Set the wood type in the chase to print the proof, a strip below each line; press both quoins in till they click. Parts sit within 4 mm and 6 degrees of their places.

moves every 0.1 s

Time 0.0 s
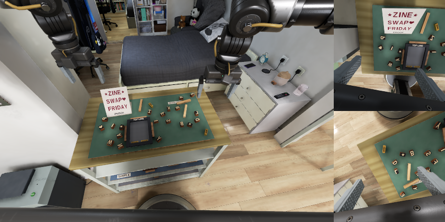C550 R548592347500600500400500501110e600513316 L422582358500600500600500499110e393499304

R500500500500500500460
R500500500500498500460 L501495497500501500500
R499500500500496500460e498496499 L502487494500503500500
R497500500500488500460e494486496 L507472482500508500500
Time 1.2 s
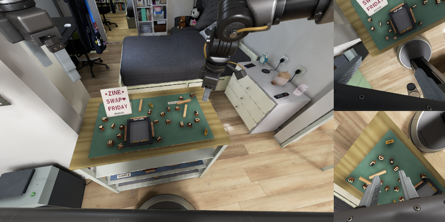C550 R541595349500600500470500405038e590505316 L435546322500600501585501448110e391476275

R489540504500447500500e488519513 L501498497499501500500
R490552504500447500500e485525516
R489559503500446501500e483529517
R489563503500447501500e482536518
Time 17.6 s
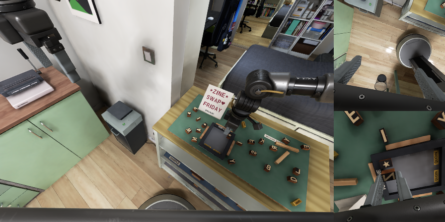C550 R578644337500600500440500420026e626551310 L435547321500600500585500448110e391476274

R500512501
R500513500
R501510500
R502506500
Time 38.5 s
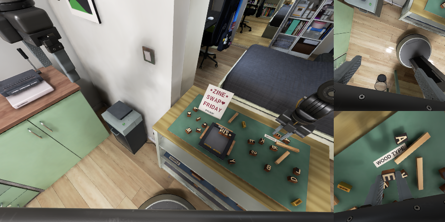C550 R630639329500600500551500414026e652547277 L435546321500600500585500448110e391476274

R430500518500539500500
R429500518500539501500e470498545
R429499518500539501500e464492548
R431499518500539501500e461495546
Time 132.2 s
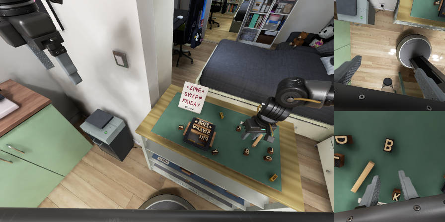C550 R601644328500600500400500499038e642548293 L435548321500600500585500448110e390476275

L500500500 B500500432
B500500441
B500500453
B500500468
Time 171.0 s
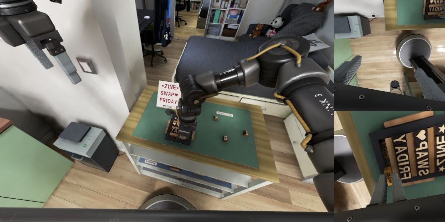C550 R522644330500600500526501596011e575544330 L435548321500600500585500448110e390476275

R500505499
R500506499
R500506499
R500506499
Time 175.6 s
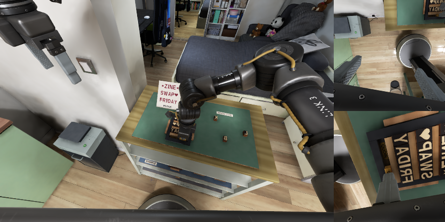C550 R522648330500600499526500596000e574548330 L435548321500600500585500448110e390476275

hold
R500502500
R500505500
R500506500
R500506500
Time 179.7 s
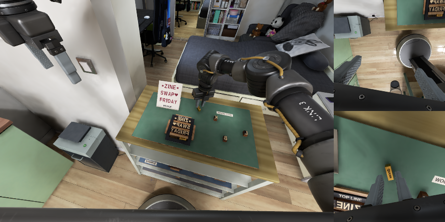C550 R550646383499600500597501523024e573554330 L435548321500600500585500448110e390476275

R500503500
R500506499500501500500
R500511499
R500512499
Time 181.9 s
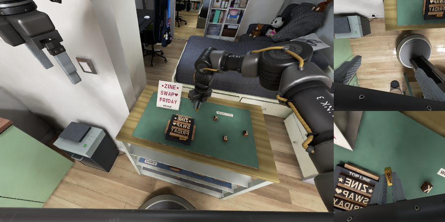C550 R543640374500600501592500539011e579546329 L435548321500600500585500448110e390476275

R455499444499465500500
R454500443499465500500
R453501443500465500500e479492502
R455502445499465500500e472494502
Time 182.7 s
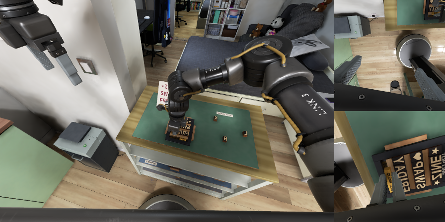C550 R512643335500600500530500595011e564545330 L435549321500600500585500448110e390477275

R497504496500498501500
hold
hold
hold
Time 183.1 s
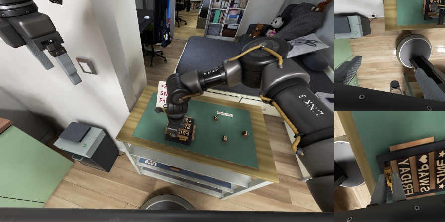C550 R510644333499600500526500596011e564545330 L435548321500600500585500448110e390477275

R500500500
R500502500
R500505500
R500506500
R500506500
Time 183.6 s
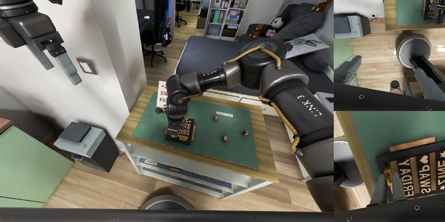C550 R510646333499600500527500596011e563547330 L435548321500600500585500448110e390477275

R500506499
R500506499
R500505500
R500503502
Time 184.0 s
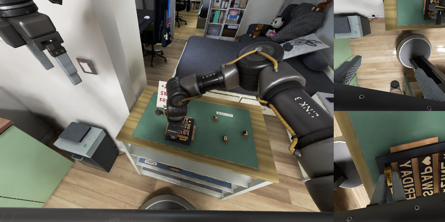C550 R510648333500600500527500596011e563548330 L435548321500600500585500448110e390477275

R500503501
R500504500
R500505500
R500504500
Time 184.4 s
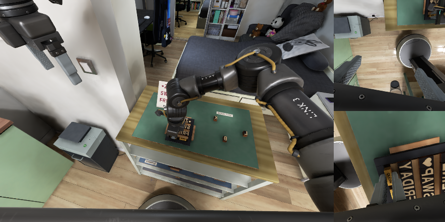C550 R510650333500600500526500596011e563550330 L435548321500600500585500448110e390477275

hold
hold
R500500500
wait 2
R500501500500500500510
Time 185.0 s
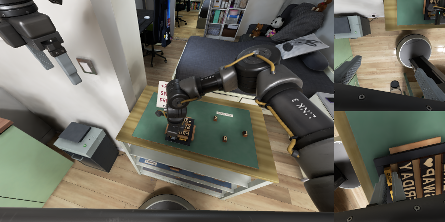C550 R510651333500600500527500596011e563550330 L435548321500600500585500448110e390477275

R500501500500500500505
R500498500
R500495500
R500493500
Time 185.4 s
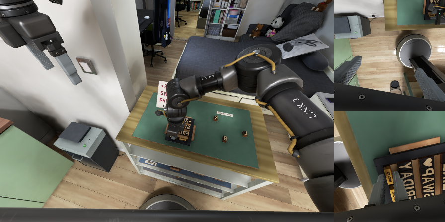C550 R510650333499600500527500596016e563550330 L435548321500600500585500448110e390477275

R500495500
R500496500
hold
hold
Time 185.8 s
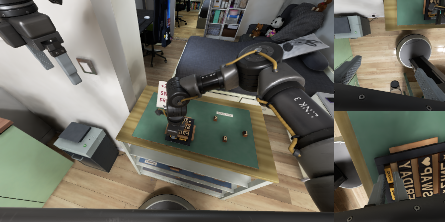C550 R510648333499600500527500596016e563549330 L435548321500600500585500448110e390477275

R500500500500500500484
hold
hold
hold
hold
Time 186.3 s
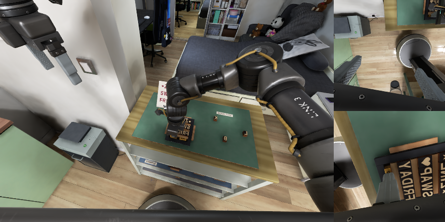C550 R510648333499600500527500596000e563549330 L435548321500600500585500448110e390477275

R500503499
R500505499
R501506500
R500506500
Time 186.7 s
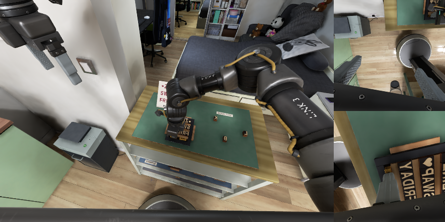C550 R510650333500600500527500596000e563550330 L435548321500600500585500448110e390477275

R500507500
R500509500
R500511500
R500514500
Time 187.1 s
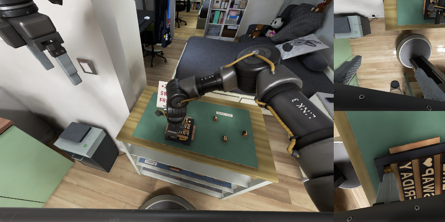C550 R510650334500600500527500596000e562550331 L435548322500600501585500448110e390477276

R500516500
R500517500
hold
hold
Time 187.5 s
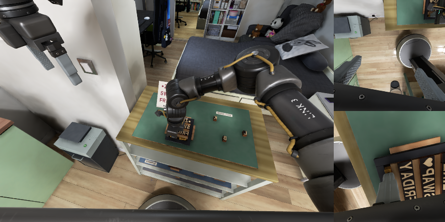C549 R510651334500600500527500596000e562551331 L435548322500600501585500448110e390477276

hold
R500509500
R500503500
R500498500
R501493500
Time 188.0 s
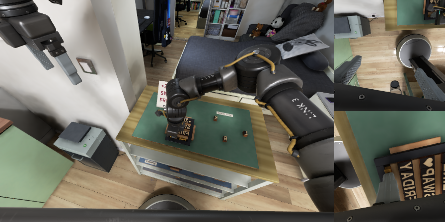C550 R510650333500600500527500596000e563550330 L435548321500600500585500448110e390476275

R504486499
R509479498500500500540
R523466495500500500540
R537453492500500500540
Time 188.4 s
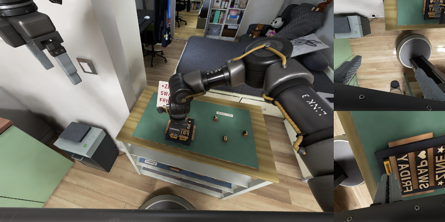C550 R514642332500600500527500596011e568544330 L435548321500600500585500448110e390476275

R550440489500500500540
R558432487500500500535e562444480
R556429488e560443473
R546430489e550445468
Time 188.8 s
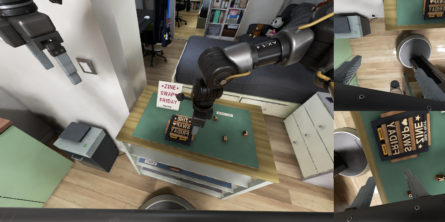C550 R534617328499600501527499596060e590523323 L435548321500600500585500448110e390476275

R531435493e532443466
R517443496e516450470
R506464498e505469482
R501485499
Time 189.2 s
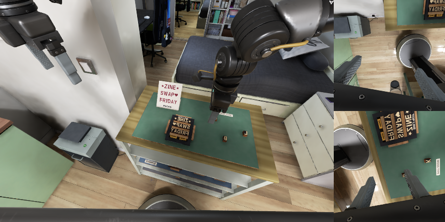C550 R543595326499600501527499596060e600505312 L435548321500600500585500448110e390476275

hold
hold
hold
hold
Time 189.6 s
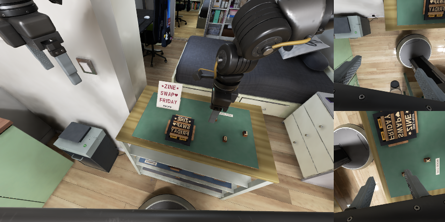C550 R543595326499600500527500596060e600505312 L435548321500600500585500448110e390476275

hold
hold
hold
hold
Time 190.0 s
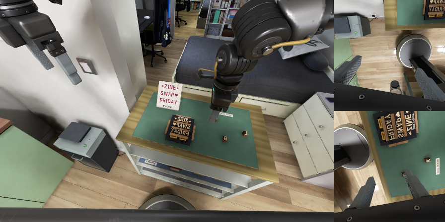C550 R543595326500600500527500596060e600505312 L435548321500600500585500448110e390476275

hold
hold
hold
hold
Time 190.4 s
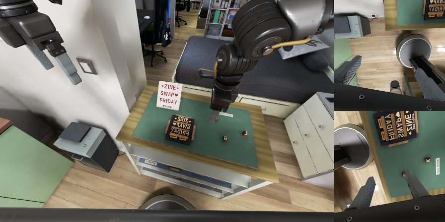C550 R543595326500600500527500596060e600505312 L435548321500600500585500448110e390477275

hold
hold
hold
hold
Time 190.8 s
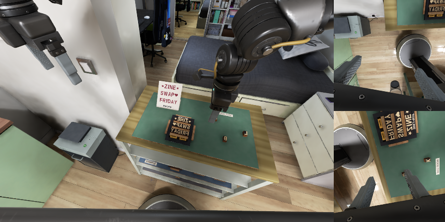C550 R543595326500600500527500596060e600505312 L435548321500600500585500448110e390476275

done
